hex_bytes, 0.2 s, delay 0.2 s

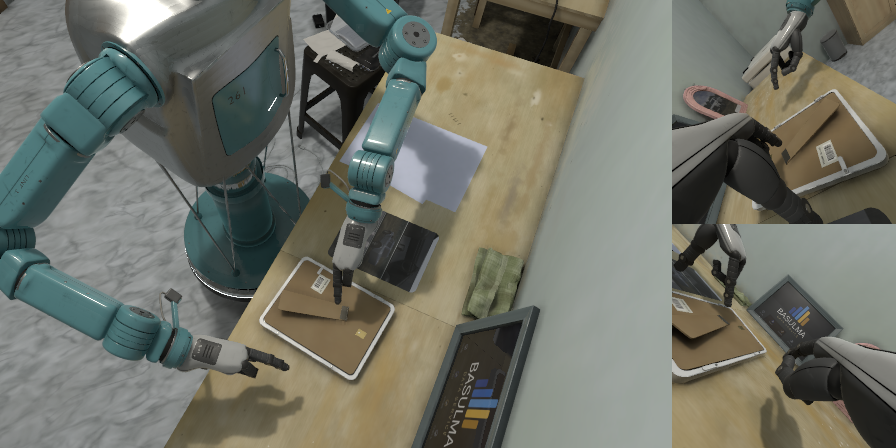R -155 883 189, 35 93 -9, 90 -37 -22, 0, tips 33 78 94, 28 110 121, 6 40 64. L 13 886 374, -3 99 -12, 24 12 96, 68, tips 17 9 124, 15 -103 125, 6 -43 75. Camera 942, 0 88 48, 100 1 0

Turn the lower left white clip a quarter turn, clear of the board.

A378227F383681577BFFF8008008008008008008008008007D98A57EF84880582043A800800800800800800800800800
